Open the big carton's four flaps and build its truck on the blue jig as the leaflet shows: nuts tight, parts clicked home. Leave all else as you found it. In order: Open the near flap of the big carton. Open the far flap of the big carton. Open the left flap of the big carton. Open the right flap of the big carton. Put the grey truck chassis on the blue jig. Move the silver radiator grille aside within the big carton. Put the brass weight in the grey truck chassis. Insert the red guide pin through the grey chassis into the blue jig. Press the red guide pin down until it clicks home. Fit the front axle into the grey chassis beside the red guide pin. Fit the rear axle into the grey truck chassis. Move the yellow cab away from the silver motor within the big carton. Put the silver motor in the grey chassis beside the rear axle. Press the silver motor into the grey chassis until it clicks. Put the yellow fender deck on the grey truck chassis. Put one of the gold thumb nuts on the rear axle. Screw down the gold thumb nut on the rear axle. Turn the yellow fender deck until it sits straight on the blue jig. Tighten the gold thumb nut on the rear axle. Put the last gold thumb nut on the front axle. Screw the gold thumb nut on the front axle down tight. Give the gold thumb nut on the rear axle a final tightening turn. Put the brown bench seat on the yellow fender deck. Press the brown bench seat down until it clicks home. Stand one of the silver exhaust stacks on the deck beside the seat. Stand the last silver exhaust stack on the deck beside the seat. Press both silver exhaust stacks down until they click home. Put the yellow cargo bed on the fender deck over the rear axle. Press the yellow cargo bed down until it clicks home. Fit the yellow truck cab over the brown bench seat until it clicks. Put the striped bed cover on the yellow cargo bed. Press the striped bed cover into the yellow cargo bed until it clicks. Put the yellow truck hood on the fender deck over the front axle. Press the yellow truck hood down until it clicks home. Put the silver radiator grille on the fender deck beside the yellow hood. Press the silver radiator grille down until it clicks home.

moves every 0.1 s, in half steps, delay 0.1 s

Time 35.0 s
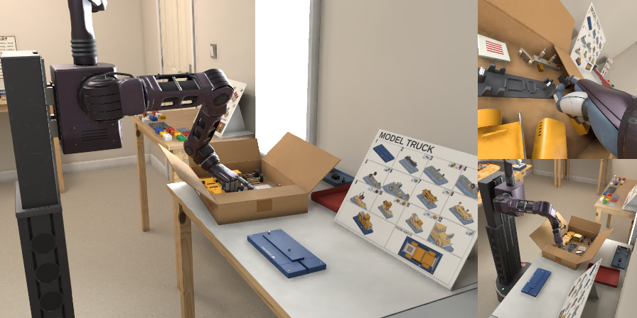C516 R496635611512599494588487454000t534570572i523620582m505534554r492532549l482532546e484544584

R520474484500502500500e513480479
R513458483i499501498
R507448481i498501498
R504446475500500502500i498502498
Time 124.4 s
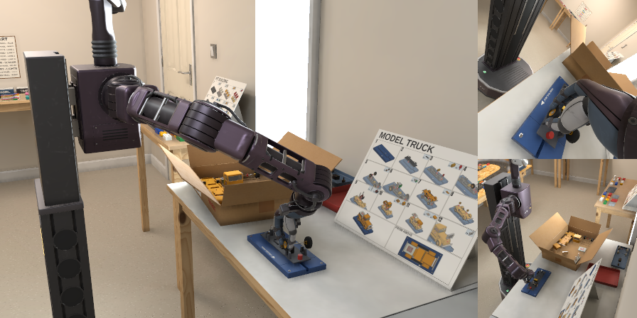C516 R527626511501600502455499589019t513522605i519549605m506558606r492536547l482535542e482550488

R494500501i500499499m499493497
R494500499
hold
R496502501
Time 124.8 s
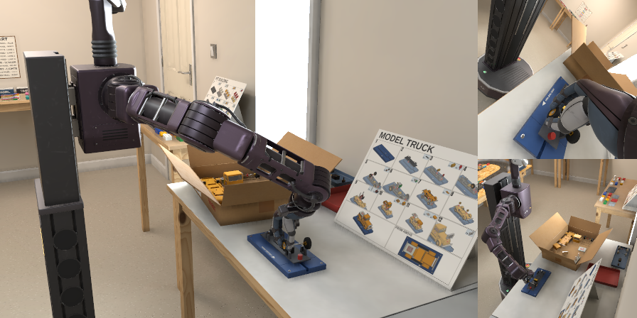C516 R526626510501600501455499589018t513522605i520548604m505558605r492536547l482535542e482550487

R498504502500500498500
R498508502501500496500
R498508500503500493500
R498508500503500493500
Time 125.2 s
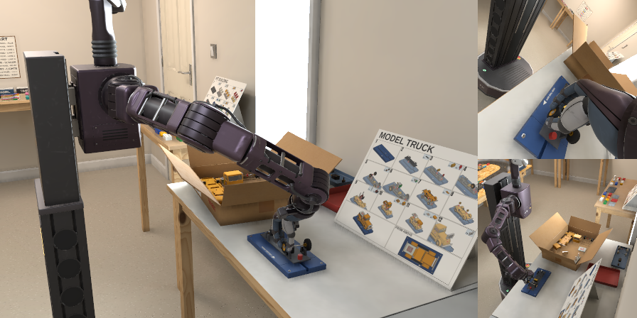C516 R526628510503600502455500589018t513523605i520548604m505558605r492536547l482535542e482550487

hold
R498502502
hold
hold
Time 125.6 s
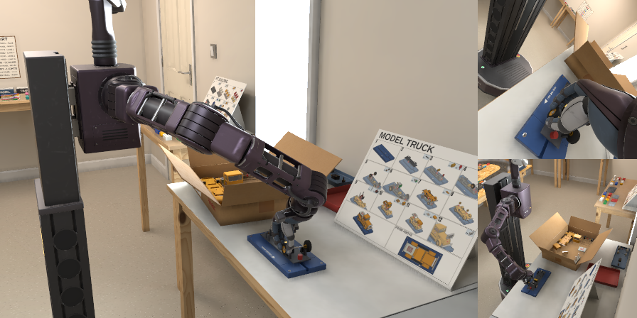C516 R526629510506600503455500589018t513523605i520548604m505558605r492536547l482535542e481551487

hold
R500502502500498500500
R501506504500494500500
R501508504
R498506502t498508498
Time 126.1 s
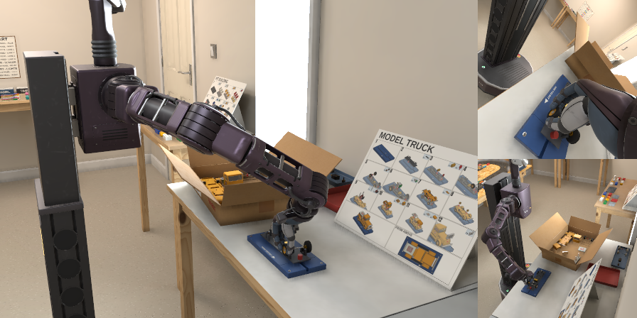C516 R527630510505600503453499588018t513523605i520548604m505558605r492536547l482535542e482551487

hold
R496500501502500498500
R494500499501500496500
R494500499501500496500
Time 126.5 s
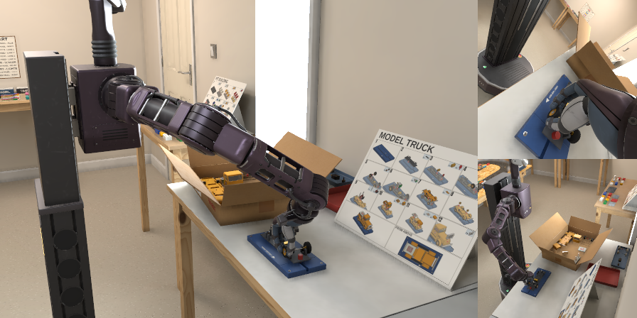C516 R526631510506600504452499588018t512523605i520548604m505558605r492536547l482535542e482551488

hold
R498500500502500498500
R498502502
R498502502502500498500
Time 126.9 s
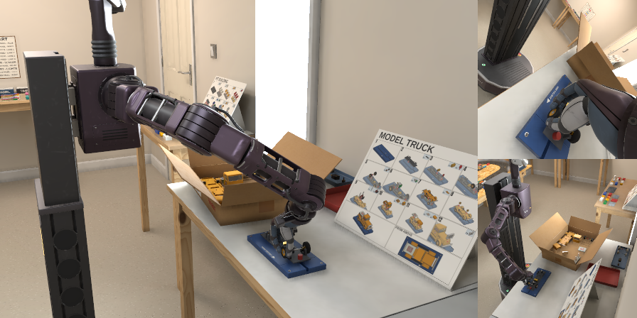C516 R526631510508600505452500588018t512523605i520548604m505558605r492536547l482535542e481551487

R498504502
R498506500500500498500
R498506502499500496500
R500504502501500496500
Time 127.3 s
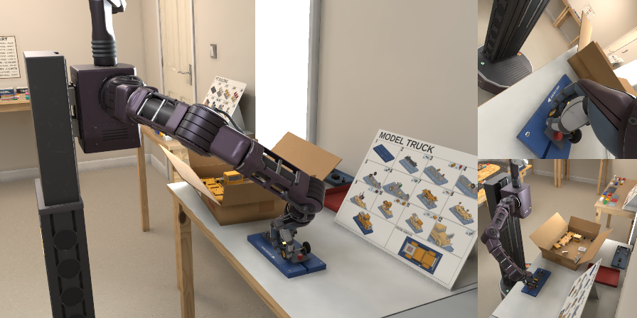C516 R526632510509599505452500588018t512523605i520548604m505558605r492536547l482535542e481552487

R498504502501500496500
R498504502502500498500
hold
hold
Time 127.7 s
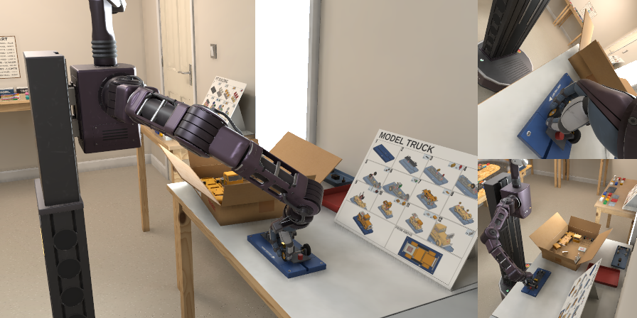C516 R526633510512599506452500588018t512523605i520548604m505558605r492536547l482535542e480552486

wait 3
R498496502
R498492502
R498488502
R498486502
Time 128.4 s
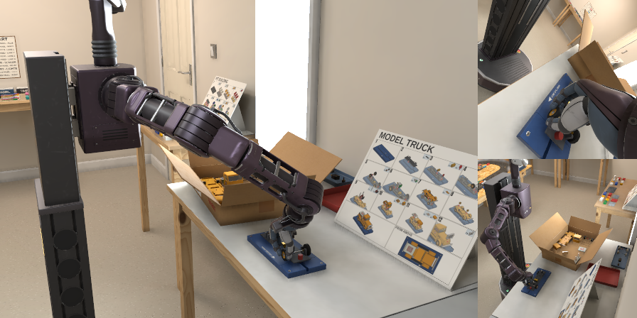C516 R526632510512599507452500588018t512523605i520548604m505558605r492536547l482535542e480552486

R500486502
R500490500
R498492500
hold
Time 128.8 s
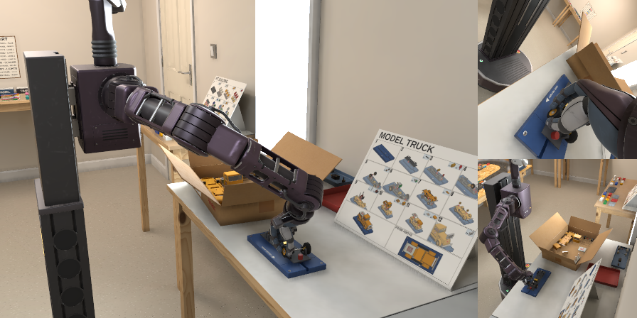C516 R526630510512599507452500588018t512523605i520548604m505558605r492536547l482535542e480551485

hold
hold
hold
R498498502
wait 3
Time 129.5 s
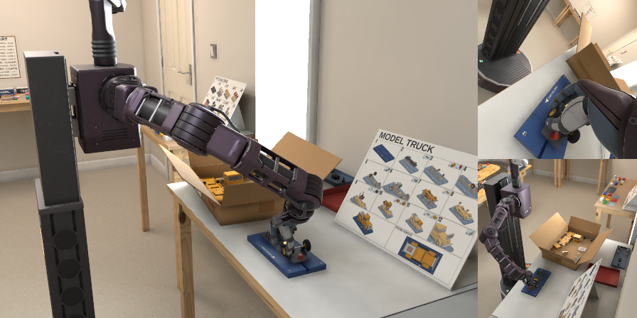C516 R526630510512599507452500588018t512523605i520548604m505558605r492536547l482535542e479551485

R500496502497502507500
R503492504494504513500
hold
R503498504499502504500
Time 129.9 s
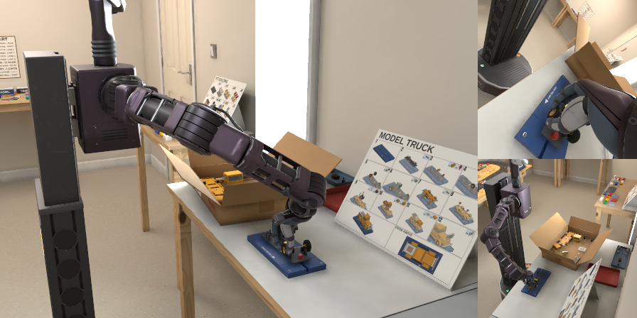C516 R526629510506600504454499589018t512523605i520548604m505558605r492536547l482535542e481551486

hold
R498498500
hold
hold
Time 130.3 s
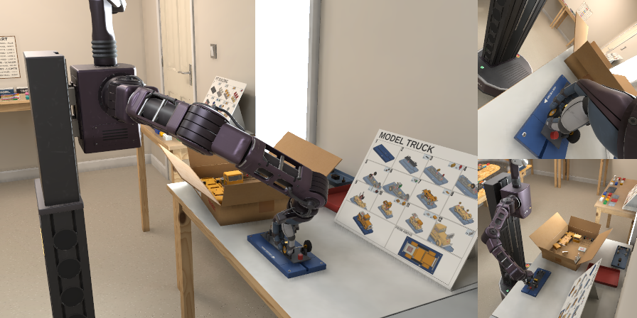C516 R526629510505600504455499589018t512523605i520548604m505558605r492536547l482535542e481551487

hold
R498502502498498500500
R499504504498496500500
R499506504
R498506502
